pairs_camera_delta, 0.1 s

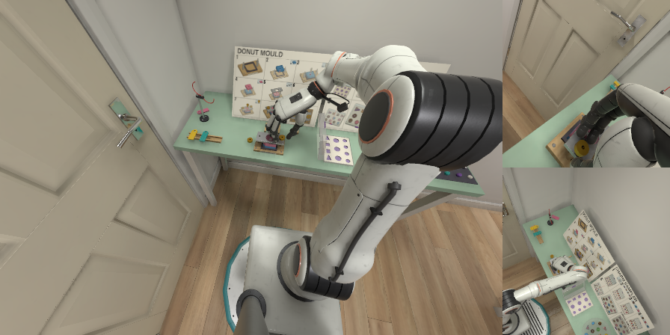R 132 -132 702, -5 56 83, -99 7 -11, 32, tips 21 40 176, 33 93 178, 9 93 177, -14 57 94, -30 56 85. Base. Camera 584, 0 -55 -83

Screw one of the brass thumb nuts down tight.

position x=+0 y=+0 z=+0 rotation rx=+0.0 ry=+0.0 rz=+0.0 grip=-8 thumb thumb_x=+1 thumb_y=+4 thumb_z=+0 index index_x=+0 index_y=-4 index_z=+0 middle middle_x=+0 middle_y=-4 middle_z=+0 ring ring_x=+0 ring_y=-1 ring_z=-1 little little_x=+0 little_y=+0 little_z=+0 | base forward=+0 left=+0 turn_left=+0.0
